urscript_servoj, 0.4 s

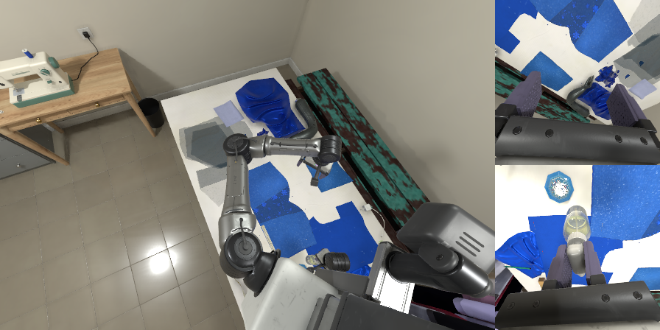R joints -18 13 -28 128 2 -107 57, 229 -139 1048, 0 0 -100, 44 90 0, 20. L joints 71 36 -63 112 80 -110 71, 476 148 1354, 0 0 -100, 0 100 0, 94. Torso joints 658. Base. Camera 28 263 2129, 37 14 -92, 52 -85 8
servoj([-0.3094, 0.2235, -0.4884, 2.2410, 0.0421, -1.8649, 0.9945]) # right
rq_move(200) # right
servoj([1.2319, 0.6219, -1.1019, 1.9554, 1.4047, -1.9140, 1.2399]) # left
rq_move(0) # left
set_torso([0.658])
set_base([0.000, 0.000, 0.0000])

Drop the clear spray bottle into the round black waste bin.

servoj([-0.3108, 0.2235, -0.4894, 2.2415, 0.0408, -1.8649, 0.9950]) # right
rq_move(255) # right
set_base([0.059, 0.089, -0.0027])
